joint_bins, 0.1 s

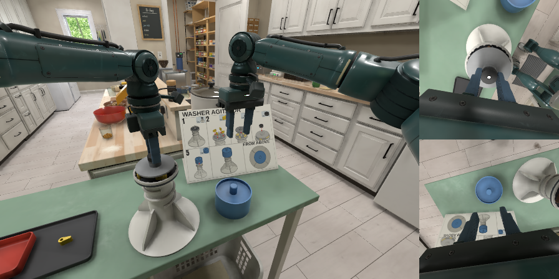R joints 117 33 -101 72 110 -100 29, 534 -213 290, 0 0 -100, -16 99 0, 44. L joints 125 3 -123 65 135 -83 153, 521 20 257, -1 0 -100, -96 -27 1, 30. Torso joints 374. Base. Camera 117 -23 501, 86 -22 -47, -25 -97 0

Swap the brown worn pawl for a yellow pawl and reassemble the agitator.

128 128 128 128 128 128 128 102 128 128 128 129 128 128 129 0 128 128 128 128
